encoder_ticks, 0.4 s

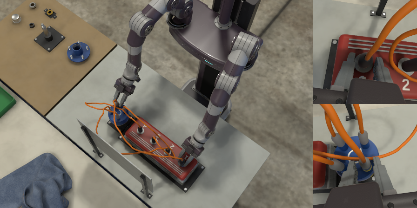R joints 4 36 54 82 -10 -36 1, 542 -204 163, 69 5 -72, 8 -100 1, 31. L joints 11 34 74 49 -30 -22 17, 571 248 138, 68 -5 -74, -7 -100 1, 36. Torso joints 889. Base. Camera 989 453 1852, -31 -27 -91, -63 77 -1
2098,2456,2658,2983,1937,1642,2059,31,2176,2438,2889,2610,1712,1798,2237,36,889,0,0,2048

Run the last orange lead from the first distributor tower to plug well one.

2099,2441,2663,2996,1936,1638,2058,31,2179,2414,2902,2627,1712,1793,2233,36,889,0,0,2048
